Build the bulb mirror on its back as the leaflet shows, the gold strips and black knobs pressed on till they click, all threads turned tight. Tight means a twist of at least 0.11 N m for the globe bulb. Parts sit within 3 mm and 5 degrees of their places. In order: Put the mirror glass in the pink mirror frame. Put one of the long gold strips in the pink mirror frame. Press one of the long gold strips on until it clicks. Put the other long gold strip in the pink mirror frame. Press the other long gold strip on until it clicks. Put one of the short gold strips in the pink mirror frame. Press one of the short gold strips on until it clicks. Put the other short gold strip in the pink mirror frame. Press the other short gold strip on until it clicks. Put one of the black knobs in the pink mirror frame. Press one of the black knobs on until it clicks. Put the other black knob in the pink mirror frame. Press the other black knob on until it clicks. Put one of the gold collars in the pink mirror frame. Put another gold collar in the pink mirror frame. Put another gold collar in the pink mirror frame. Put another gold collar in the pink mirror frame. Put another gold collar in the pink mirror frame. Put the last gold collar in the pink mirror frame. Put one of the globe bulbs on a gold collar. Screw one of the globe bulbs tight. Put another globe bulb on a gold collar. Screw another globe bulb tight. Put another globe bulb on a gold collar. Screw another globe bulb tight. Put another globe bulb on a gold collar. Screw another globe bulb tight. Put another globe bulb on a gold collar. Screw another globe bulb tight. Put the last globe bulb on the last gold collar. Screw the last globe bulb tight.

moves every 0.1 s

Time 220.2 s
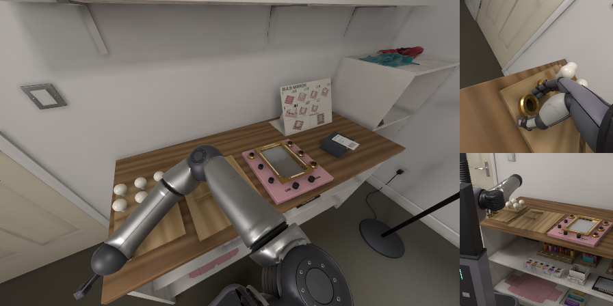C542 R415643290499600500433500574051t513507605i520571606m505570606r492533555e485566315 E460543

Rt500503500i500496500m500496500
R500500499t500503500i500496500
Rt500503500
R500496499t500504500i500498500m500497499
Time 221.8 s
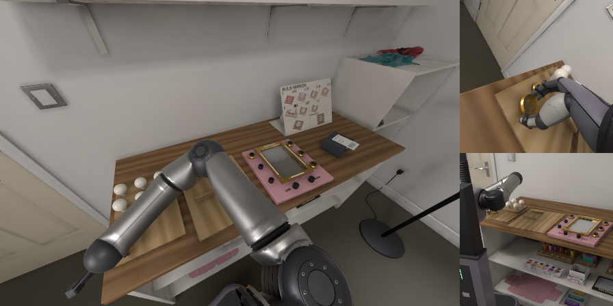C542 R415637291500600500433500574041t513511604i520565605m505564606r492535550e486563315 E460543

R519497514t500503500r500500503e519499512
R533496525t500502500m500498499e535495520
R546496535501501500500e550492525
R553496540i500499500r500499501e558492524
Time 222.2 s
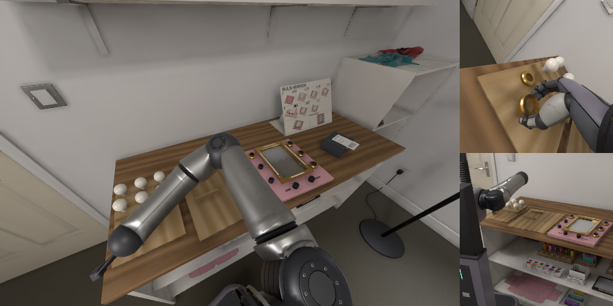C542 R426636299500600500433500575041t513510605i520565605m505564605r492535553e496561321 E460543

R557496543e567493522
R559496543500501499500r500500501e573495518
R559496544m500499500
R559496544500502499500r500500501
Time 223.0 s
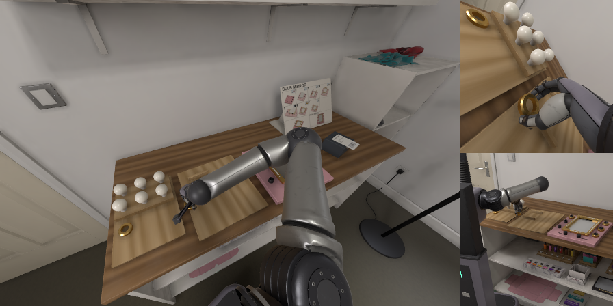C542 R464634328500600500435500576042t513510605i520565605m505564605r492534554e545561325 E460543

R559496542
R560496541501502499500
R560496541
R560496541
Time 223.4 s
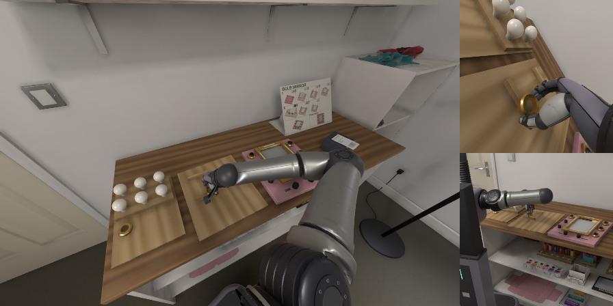C542 R483632342500600501436500577042t513510605i520565605m505564605r492534554e569570315 E460543

R561497541500501500500
R561497540500501500500e535539458
R562497540
R562496540501501499500
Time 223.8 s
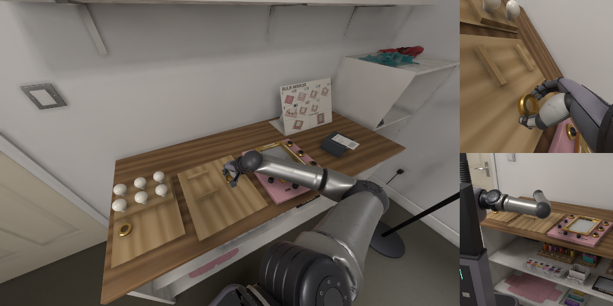C542 R503631355500600500437500578042t513510605i520565605m505564605r492534554e582583301 E460543

R563496541
R562496540501501499500
R562496540
R558496537500501499500
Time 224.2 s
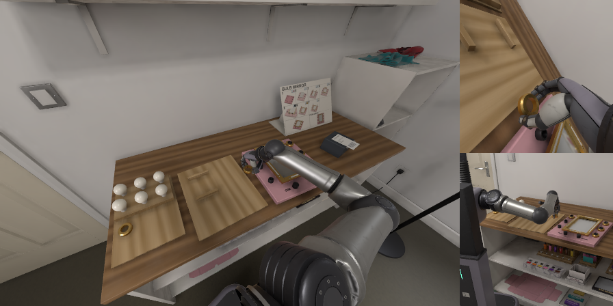C542 R524630369500600501438500578042t513510605i520565605m505564605r492534554e586588294 E460543

R552497534
R541500527501501499500
R527505518
R515507510
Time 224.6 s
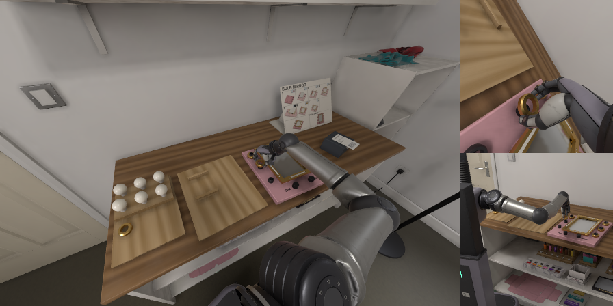C543 R537631377501600501438500579042t513510605i520565605m505564605r492534554e586588293 E460543

R506508504
R502506501
hold
hold
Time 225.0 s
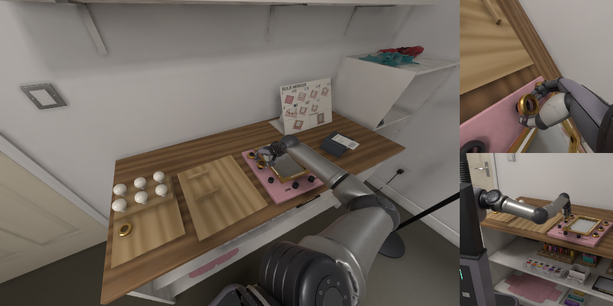C542 R538633378501600502439500579042t513510605i520565605m505564605r492534554e586588293 E460543

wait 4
R498499499
hold
hold
hold
R499500500499500500500
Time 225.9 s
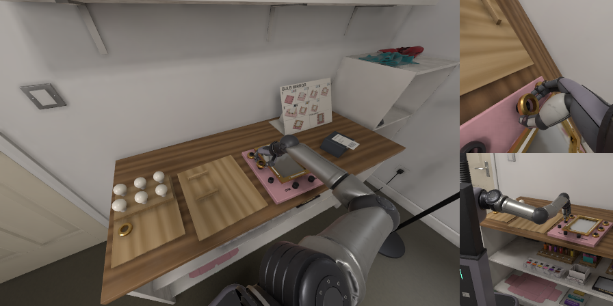C542 R538633378501600502439500579042t513510605i520565605m505564605r492534554e586588293 E460543

R498502500
R498504500
R499506500
R500509499
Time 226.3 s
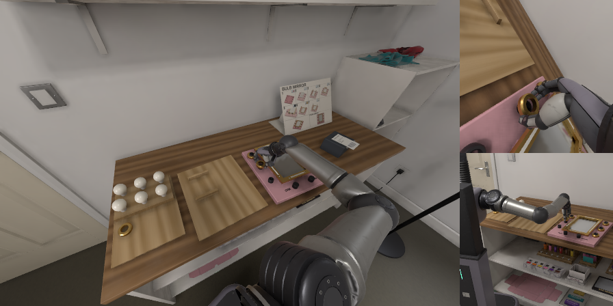C542 R537634378501600501439500579042t513510605i520565605m505564605r492534554e586588294 E460543

R500511499
R499511499
R499508500t500502500
R499506500t500501500i500499500m500499500
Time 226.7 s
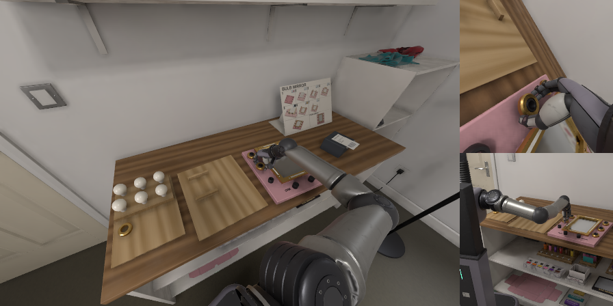C542 R537637378501600501439500579042t513510605i520565605m505564605r492534554e585588294 E460543

Rt500499500i500501500m500501500
Rt500498500i500503500m500502500
R499500499t500496500i500504500m500504500
Rt500495500i500505500m500505500
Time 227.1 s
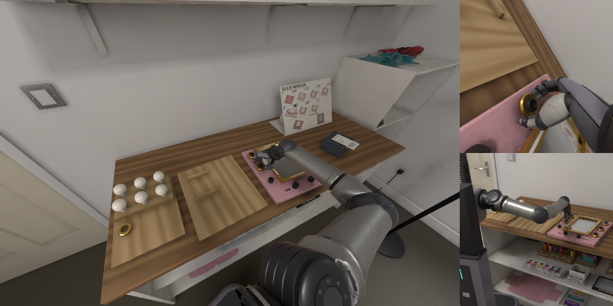C542 R537638378501600501439500579046t513508605i520567605m506566605r492534554e585588294 E460543

Rt500498500i500505500m500506500r500500501
hold
hold
R499485499t500498500i500503500m500503500e500503499
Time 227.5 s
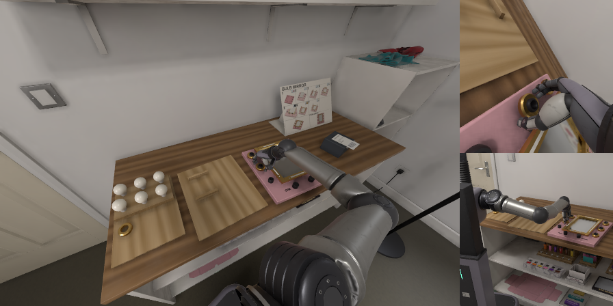C542 R537638378501600501439500579053t513506605i520572605m506572605r492534555e585588294 E460543

R496471498500499500500m500503500e500502499
R482464490500497501500e499501501
R466468481499494500500e499499502
R451479473499491500500e498496505
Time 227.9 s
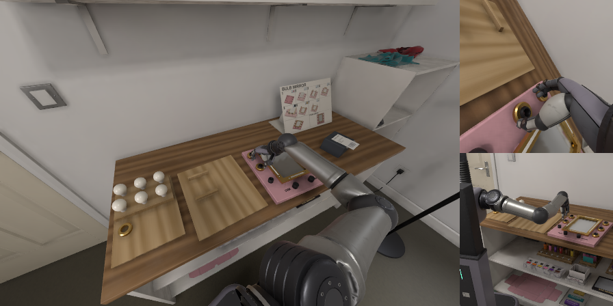C542 R533629376501600500436500577058t513504605i520574605m506574605r492534555e585589294 E460543

R443488469500489500500
R439495467500489500500
R437498466500489500500
R437499465500489500500
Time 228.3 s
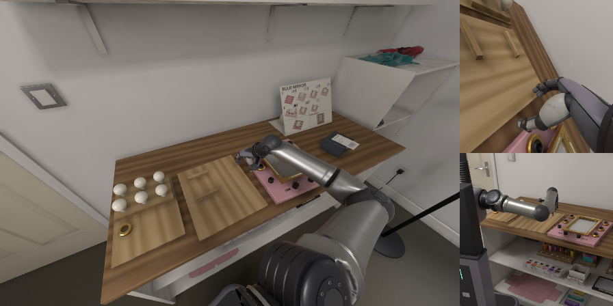C542 R514626366501600501428500569058t513504605i520574605m506575605r492534555e584585298 E460543

R437500465499488501500
R437500465499488501500
R437500465499488501500
R437500465500488500500
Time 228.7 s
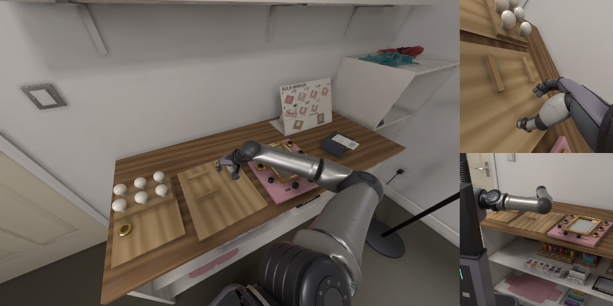C542 R494626355501600500419500559058t513504605i520574605m506575605r492534555e578578306 E460543

R437499465500488500500
R437500465500488500500
R437500464500489501500
R437500464499489501500
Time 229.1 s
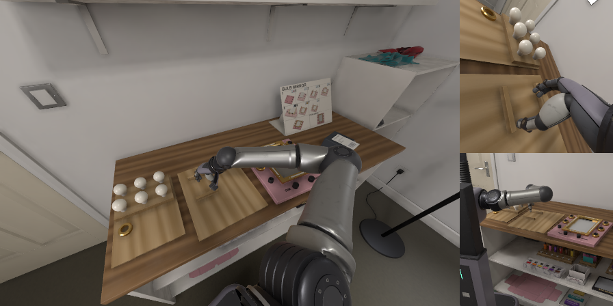C542 R473626344501600500412501548058t513504605i520574605m506575605r492534555e565567317 E460543

R438500464499488501500
R438499465500488501500
R437499465500488501500e438484517
R437499465500488501500
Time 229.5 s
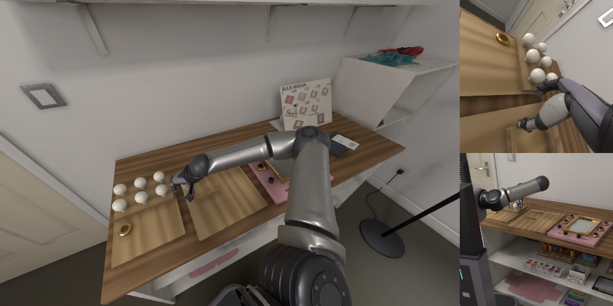C543 R453626333500600500407500536058t513504605i520574605m506575605r492534555e546558325 E460543

R437500465500489500500
R437499464500489500500
R437499464500489500500
R437499464500488501500e437500495
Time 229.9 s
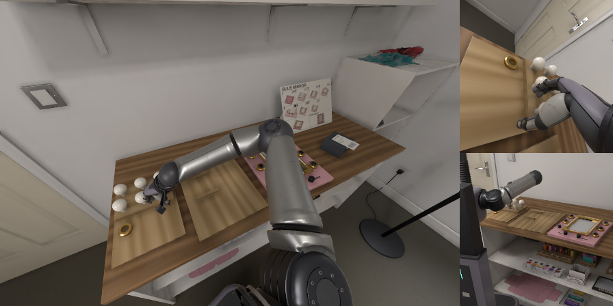C543 R433627322501600500403501524058t513504605i520574605m506575605r492534555e524555326 E460543

R438500465500488501500e440505492
R439502465499488501500
R442506466499489501500
R453515473500492501500
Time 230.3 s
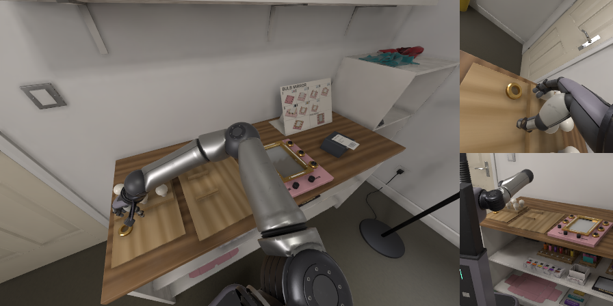C542 R413627311501600499401501511058t513504605i520574605m506575605r492534555e504557323 E460543

R467524481500494501500
R482526489
R493522495
R498515498
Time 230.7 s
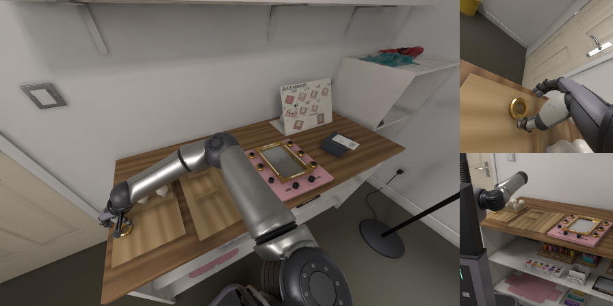C542 R404635306500600499400500505058t513504605i520574605m506575605r492534555e495561320 E460543

R500510499e498509501
hold
hold
hold
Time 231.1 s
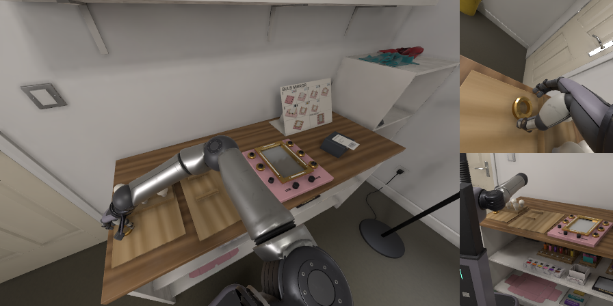C542 R404638306500600499400500505058t513504605i520574605m506575605r492534555e495564321 E460543

hold
R500499499
hold
hold
R501499499
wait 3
R500506499
R500511498501500499500
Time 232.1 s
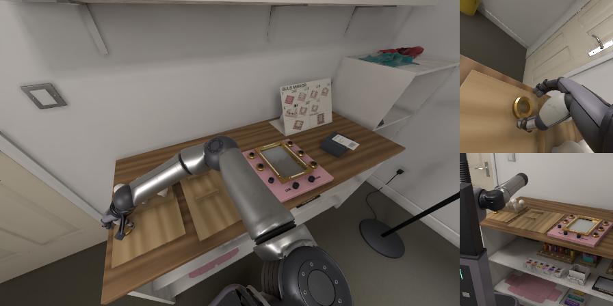C542 R405638306500600499400500505058t513504605i520574605m506575605r492534555e495564321 E460543

R500515498
R500513499t500504500i499495500m500496500
R500510499t500505500m500495500
Ri500495500m500495500
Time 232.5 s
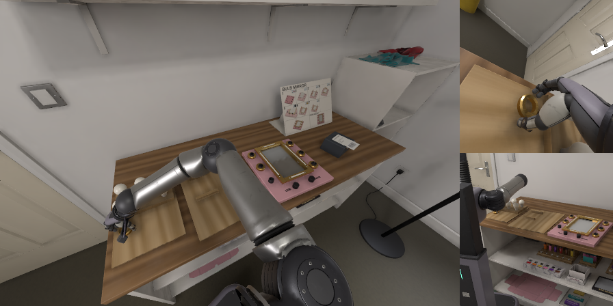C542 R405642306501600500400501505052t513507605i520571605m506572605r492534555e493566320 E460543

Rt500504500i500495500m500495500
Rt500504500m500496500
R500500499t500504500i500498500
Rt501521497i499490499m499490498r500500499
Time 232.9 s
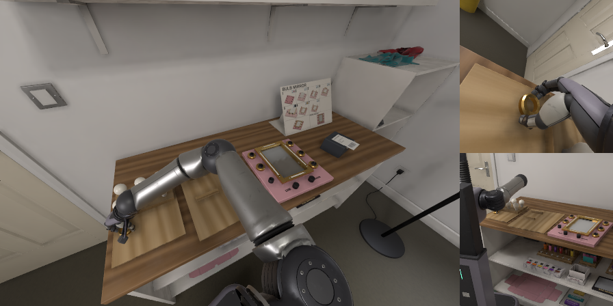C542 R405643306501600500400501505043t513511605i520566605m506567605r492534555e493566320 E460543

R500496499t503534490i499483497m499483495r500500497
R500492499
R500486499t502525493i499486497m500486496
R500484499t501516497i499490499m500490498r500500498
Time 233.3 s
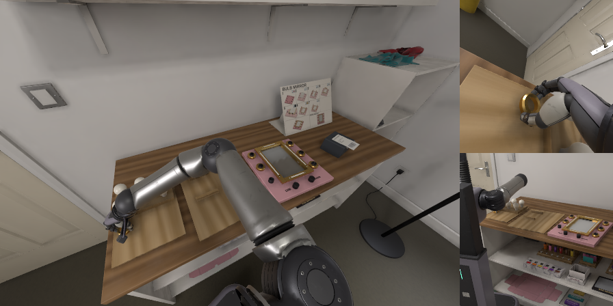C542 R405641306501600500400501505038t513515604i520565605m505566605r492534552e493565320 E460543

R501485499t500507499i499494499m500494499r500500498
R500488500t500505499i499496499m500496499r500500498
Rt500504499r500500498
R500496499i500497500m500497500r500501499
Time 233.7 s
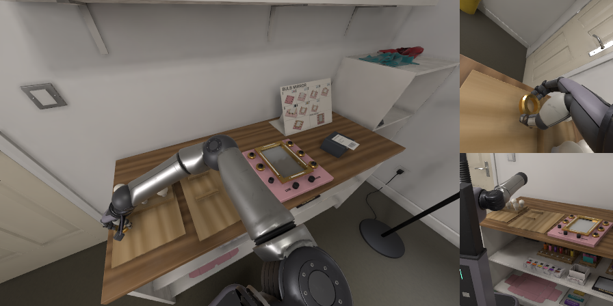C542 R405637306501600500400501505040t513512604i520564605m505565605r492534550e494562320 E460543

Rt500505500i500498500
Rt500505500m501498500r500501501
Rt500504500r500500502
Rm500499499
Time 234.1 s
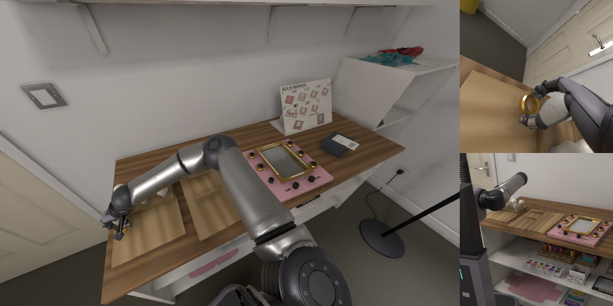C542 R405637306501600500400501505041t512511604i520565605m506565606r492535550e494562320 E460543

R508499502t500503500i499499500r500499502
R522497507500501500500e520496509
R539496514501503500500r500500502e537494515
R554496519501504500500
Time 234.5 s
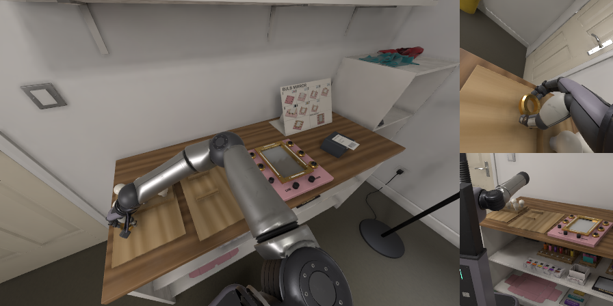C542 R410636308501600500400501506042t512511605i520565605m505566605r492534552e500561323 E460543

R563496522500504500500
R568495523500504500500t500503500
R569496523500505500500
R570496523500505500500
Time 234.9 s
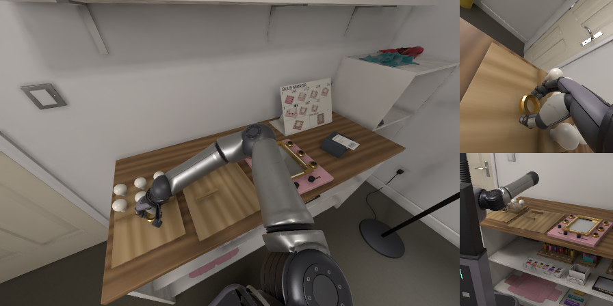C543 R431635316500600501401500511042t512511605i519565605m505566605r492534553e520558327 E460543

R570496523500505500500i500498500e576504497
R569495523500505500500e578508491
R569495523500504499500e578513484
R569495524500504499500
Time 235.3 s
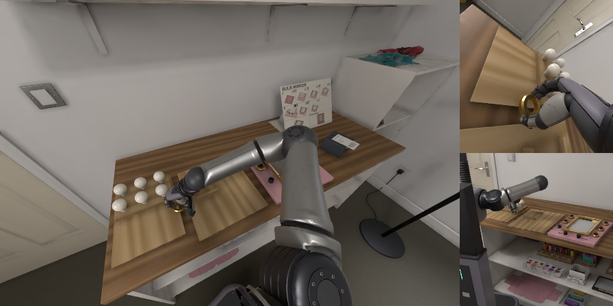C543 R454634324500600501401499517042t512511605i520565605m505566605r492534553e546560325 E460543

R569496523501504499500
R569496523500505500500
R569496523500505500500i500499500
R568497523500505500500
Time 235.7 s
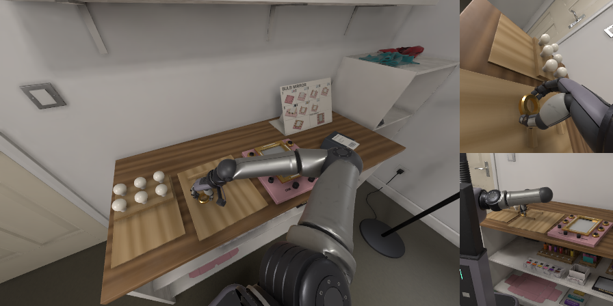C542 R477632332499600501403499523042t512511605i520565605m505566605r492534553e571571313 E460543

R568497523500504499500e548556445
R569497523500504499500e537549445
R570497524500504499500m500499500e527541448
R572497525500505499500r500499501
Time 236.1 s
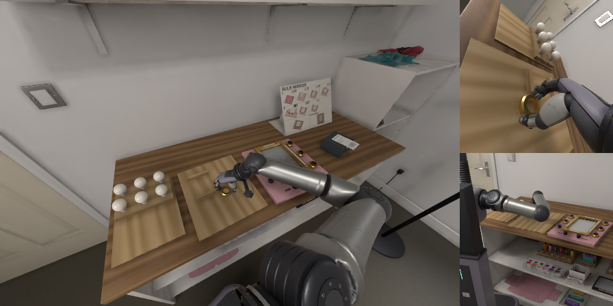C542 R499631340499600501404499527042t512511605i520565606m505566605r492534553e584589296 E460543

R572496526500505499500
R572496526500505499500
R571495526501505499500
R570496525501505499500e504511480
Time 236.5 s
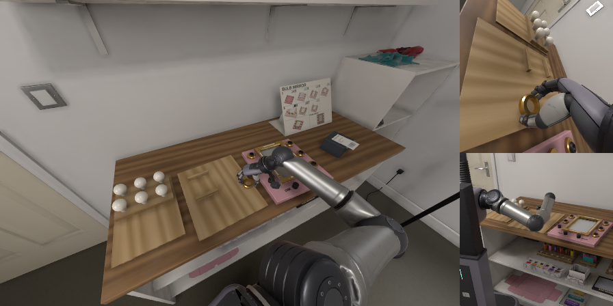C542 R522630348499600502405499532042t512511605i520565606m505566605r492534554e588596284 E460543

R566496523500505499500e502508486
R559498521500504499500e501505492
R546500516500503499500
R531505511
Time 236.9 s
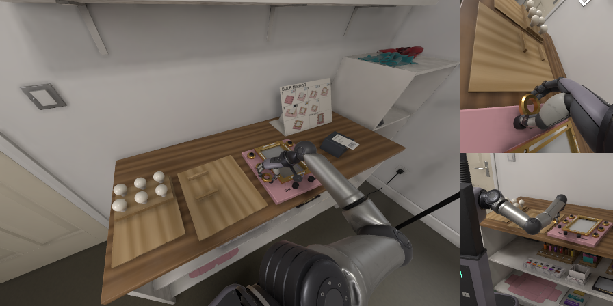C542 R542630355500600502407499537042t512511605i520565606m505566605r492534554e589598280 E460543

R517507506
R507507503
R502505501
R500503500
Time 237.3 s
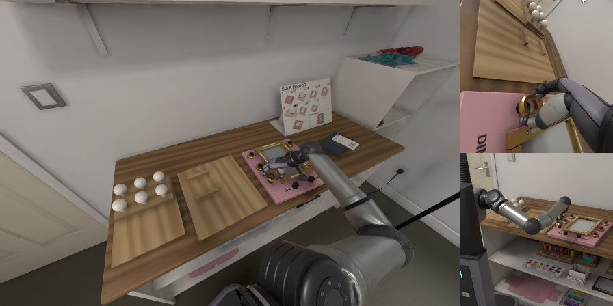C542 R546632357500600502407499537042t512511605i520565606m505566605r492534554e589598280 E460543

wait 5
R498500500
hold
hold
R498499500
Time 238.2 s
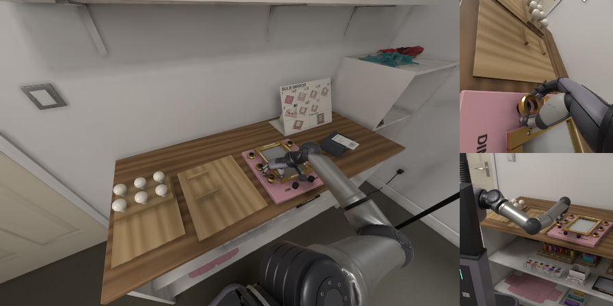C542 R546633357500600502407500537042t512511605i520565606m505566605r492534554e589598280 E460543

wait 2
R499500500498501500500
R499502500495501500500
R500504500
R499507500
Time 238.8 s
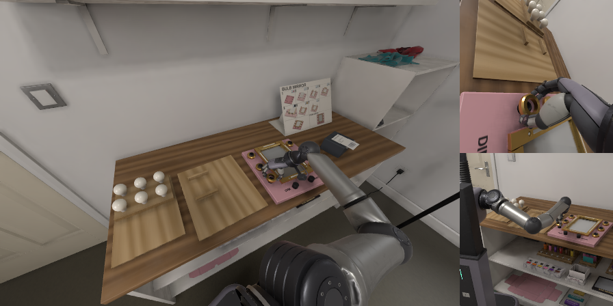C542 R546633357500600498407501538042t512511605i520565606m505566605r492534554e589597281 E460543

R499509500
R499511500
R499510500
R499508500t501502500
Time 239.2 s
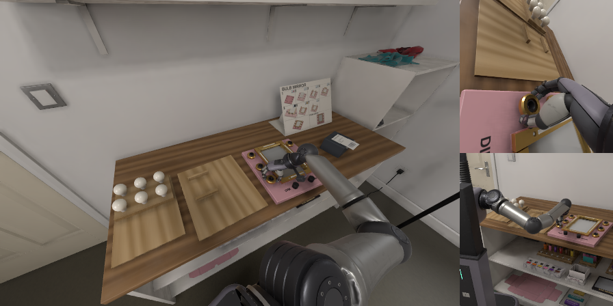C542 R546637357500600497407501538042t512511605i520565606m505566605r492534554e589598281 E460543

R499505500t500501500i500499500m500499500
R499504499t500499500i500501500m500501500
Rt500498500i500503500m500503500
Rt500496500i500504500m500504500
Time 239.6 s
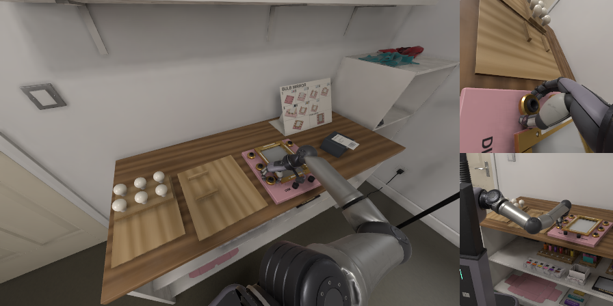C542 R546638357500600497408501538044t513510605i520566606m505567605r492534554e589598281 E460543

Rt500495500i500505500m500505500
Rt500497500i500505500m500505500
Rm500504500r500500501
Rm500503500
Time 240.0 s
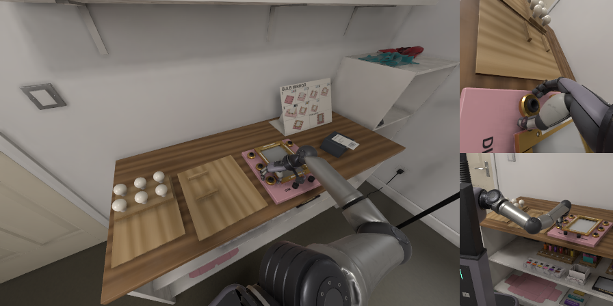C542 R546638357500600498408501538053t512506605i520572606m505572605r492533555e589598281 E460543

R499492500t500498500i500502500m500504500
R498478500m500504500e499500503
R487468498500499500500m500501500e499496506
R470464495500498500500m500499500e498494511
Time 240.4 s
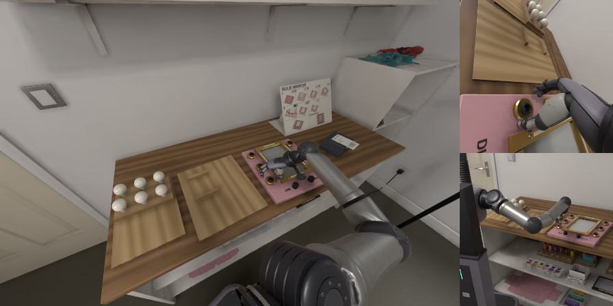C542 R544632356500600498407501538057t512505605i520573606m505576605r492534555e589598281 E460543

R452468493500496500500
R440474491500495500500
R434480490500494500500
R432483489500494501500
